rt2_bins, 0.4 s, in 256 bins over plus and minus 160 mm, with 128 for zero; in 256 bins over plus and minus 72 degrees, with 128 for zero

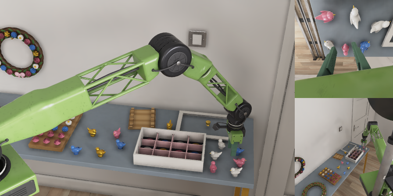R 1031 -237 86, -1 0 -100, 59 81 -1, 44. Base. Camera -139 -1113 1339, 51 65 -56, 78 -63 -2

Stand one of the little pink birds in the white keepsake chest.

0 150 107 123 129 128 114 147 128 128 128
